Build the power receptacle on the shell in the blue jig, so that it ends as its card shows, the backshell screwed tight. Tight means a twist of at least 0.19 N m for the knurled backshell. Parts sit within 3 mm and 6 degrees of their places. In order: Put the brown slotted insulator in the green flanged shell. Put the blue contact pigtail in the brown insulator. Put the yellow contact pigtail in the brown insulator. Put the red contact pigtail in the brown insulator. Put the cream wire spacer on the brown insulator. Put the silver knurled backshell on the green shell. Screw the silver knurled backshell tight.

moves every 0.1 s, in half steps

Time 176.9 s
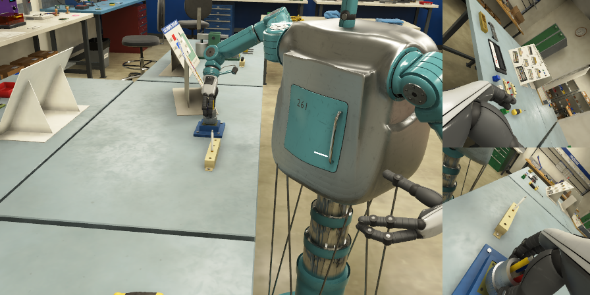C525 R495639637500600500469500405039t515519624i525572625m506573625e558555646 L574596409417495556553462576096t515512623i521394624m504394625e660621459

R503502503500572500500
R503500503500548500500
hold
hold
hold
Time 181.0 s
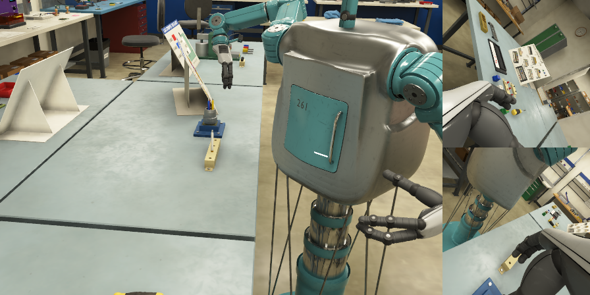C525 R509609636500600499514499401066t515506624i524587625m507587625e566542642 L574596409417495556553462576096t515512623i521394624m504394625e660621459

hold
hold
hold
hold
hold
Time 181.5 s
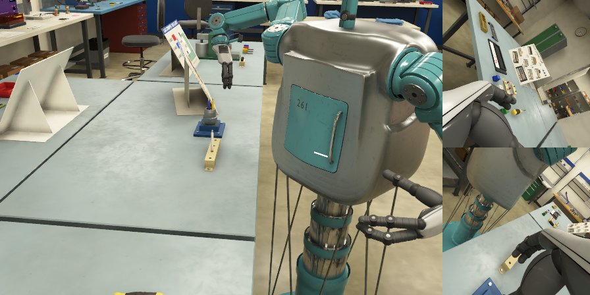C525 R509609636500600499514499401066t515506624i524587625m507587625e566542642 L574596409417495556553462576096t515512623i521394624m504394625e660621459

done
